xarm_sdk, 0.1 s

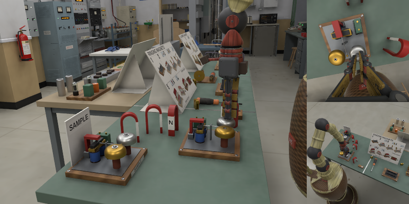R 386 -23 101, 0 0 -100, -27 -96 0, 7. Base. Camera 445 798 400, 21 -93 -31, -98 -20 -5
arm.set_servo_cartesian([385.8, -22.9, 100.6, -180.0, 0.2, -15.5])
arm.set_gripper_position(47)
base.move(0.0, 0.0, 0.0)

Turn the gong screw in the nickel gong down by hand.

arm.set_servo_cartesian([386.1, -21.6, 100.2, -179.9, -0.1, -26.2])
arm.set_gripper_position(0)
base.move(0.1, 0.2, 0.0)
